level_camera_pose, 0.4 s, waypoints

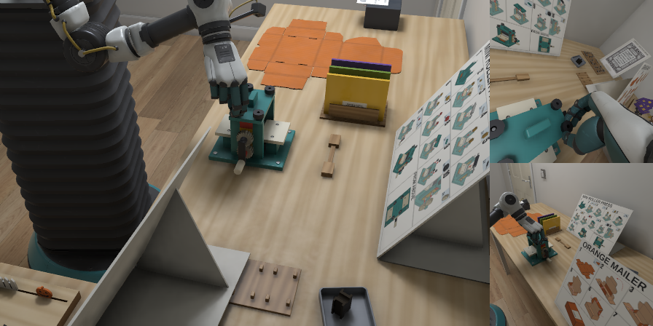R -30 585 950, -1 100 1, 33 1 -94, 14, tips 14 32 124, 24 62 125, 6 60 125, -10 43 56, -22 41 51. Base. Camera 720, -1 61 79, 100 1 0
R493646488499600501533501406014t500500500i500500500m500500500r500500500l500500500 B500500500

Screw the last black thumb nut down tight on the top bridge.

R493645488499600500476500403011t500499500i500501500m500501500
